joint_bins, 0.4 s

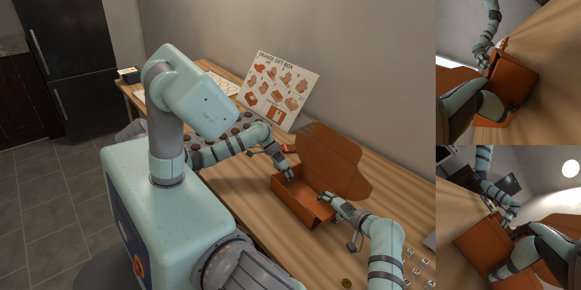R joints 38 40 -29 87 127 -63 -57, 513 -97 53, 20 52 -83, 4 84 54, 69, tips 13 -3 105, 17 79 104, 3 78 105. L joints 39 20 -10 84 97 -97 -48, 538 104 21, 30 -20 -93, 11 98 -17, 3, tips 10 -37 101, 17 -52 104, 3 -52 106. Torso joints 261. Base. Camera -104 -369 757, 45 66 -61, 82 -57 0

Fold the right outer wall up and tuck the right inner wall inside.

132 136 117 144 91 142 143 170 128 131 129 128 126 128 128 128 128 128 128 128 128 128 128 128 2 128 128 128 128 128 128 128 128 128 128 128 128 128
